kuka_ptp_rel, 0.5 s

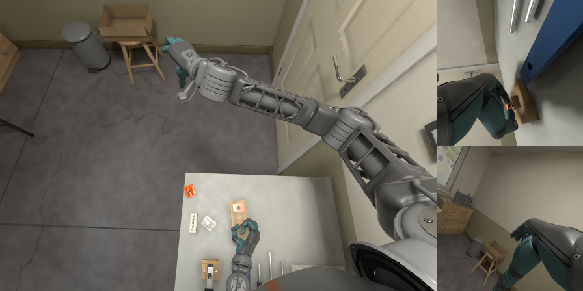R joints 40 36 -47 107 4 -55 61, 661 -129 363, 53 17 -83, 84 -1 54, 96, tips 15 -12 123, 21 106 124, 4 106 125, -13 107 122. L joints -19 19 -71 96 -81 -29 12, 173 -101 24, 84 -5 -54, 5 100 0, 5, tips 17 -32 106, 18 -62 108, 6 -44 74, -10 -40 66. Torso joints 485. Base. Camera 208 -28 844, 31 -18 -93, -50 -87 0

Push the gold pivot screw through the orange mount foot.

L: PTP_REL {A1 0.42, A2 -0.18, A3 -0.11, A4 -0.92, A5 -0.87, A6 0.43, A7 1.44}
L: GRIP(5.3)
